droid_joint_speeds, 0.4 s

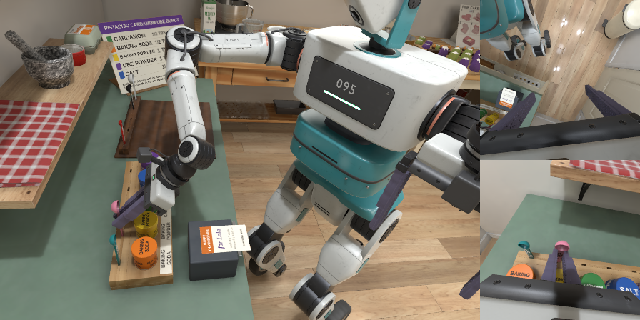R joints 92 26 -115 95 -133 78 112, 608 -199 93, 59 -33 -74, -49 -87 0, 13. L joints 117 66 -84 116 -65 112 -125, 348 301 331, 0 0 -100, 0 100 0, 128. Torso joints 292. Base. Camera 757 314 684, -56 -56 -62, -76 64 11

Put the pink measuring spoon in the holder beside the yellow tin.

[-0.05, -0.01, -0.01, -0.03, -0.04, -0.03, 0.02, 1.00, 0.00, 0.00, 0.00, 0.00, 0.00, 0.00, 0.00, 0.00, 0.000, 0.000, 0.000, 0.000]
